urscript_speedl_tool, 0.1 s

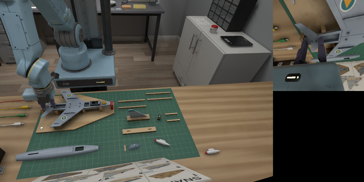R -329 528 437, 0 100 1, 99 0 16, 30. Base. Camera 583, 4 70 72, 100 -6 0

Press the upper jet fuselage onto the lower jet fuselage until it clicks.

speedl(in_tool([-0.014, 0.003, -0.060, -0.04, 0.08, 0.18]), a=5)
rq_move(149)
set_base([0.000, 0.000, 0.00])
